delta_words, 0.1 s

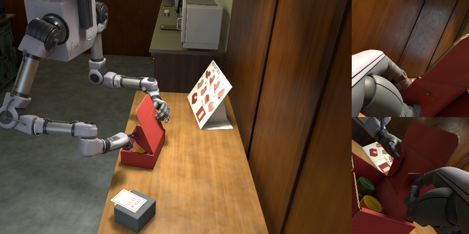R -167 865 1237, 47 82 32, 54 -56 63, 0, tips 32 78 94, 26 111 121, 5 40 64, -11 37 58, -27 36 54. L -60 810 1451, -28 33 -90, -84 37 39, 3, tips 15 -36 123, 21 -55 125, 5 -55 124, -12 -58 120, -35 -81 109. Base. Camera 1763, 2 49 87, 100 -5 0

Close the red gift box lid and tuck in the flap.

R left 8 down 11 away 2 tipaway 0t500500500i500501500m500499500r500500500l500500500 L left 12 down 10 away 1 tipnear 1 tipright 7 close 3t502475488i499517492m500507497r500501500l500501500 B500500500
